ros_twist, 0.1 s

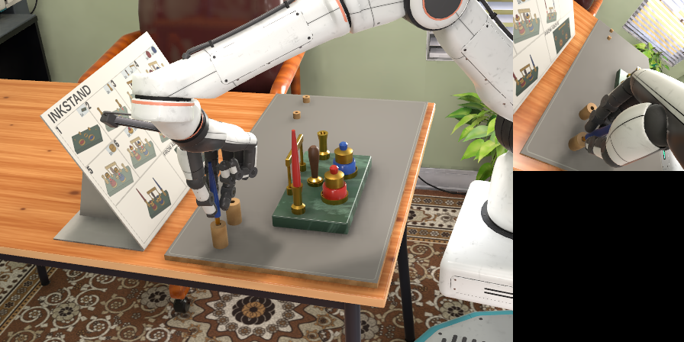R 554 278 846, -1 0 -100, 0 -100 0, 4, tips 21 52 177, 34 76 179, 9 78 179, -14 57 88, -30 57 79. Camera -6 1199 1513, 40 -77 -50, -91 -41 -8

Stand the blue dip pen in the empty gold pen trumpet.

twist: {linear: {x: -0.017, y: -0.068, z: 0.203}, angular: {x: 0.00, y: 0.00, z: 0.00}}
gripper: {position: 0.000}
thumb: {thumb_x: 0.000, thumb_y: 0.000, thumb_z: 0.000}
index: {index_x: 0.000, index_y: 0.000, index_z: 0.000}
middle: {middle_x: 0.000, middle_y: 0.000, middle_z: 0.000}
ring: {ring_x: 0.000, ring_y: 0.000, ring_z: 0.000}
little: {little_x: -0.005, little_y: 0.005, little_z: -0.011}
